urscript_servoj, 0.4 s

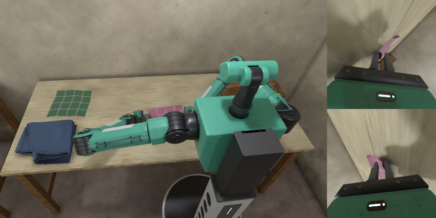R joints 92 -9 -130 111 -144 80 50, 467 95 28, 71 8 -70, -71 0 -71, 18. L joints 3 80 -43 111 -15 17 -171, 471 339 24, 54 -71 -45, 65 1 76, 16. Torso joints 628. Base. Camera -503 401 1169, 67 -11 -74, -12 -99 3
servoj([1.6072, -0.1607, -2.2755, 1.9314, -2.5187, 1.3938, 0.8705]) # right
rq_move(214) # right
servoj([0.0466, 1.3887, -0.7518, 1.9393, -0.2649, 0.3005, -2.9830]) # left
rq_move(217) # left
set_torso([0.628])
set_base([0.000, 0.000, 0.0000])

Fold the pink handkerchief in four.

servoj([1.6105, -0.1568, -2.2741, 1.9693, -2.5212, 1.4210, 0.8894]) # right
servoj([-0.1215, 1.4072, -0.5949, 1.9474, -0.2339, 0.3244, -3.0224]) # left
rq_move(214) # left
set_base([0.000, 0.000, -0.0003])
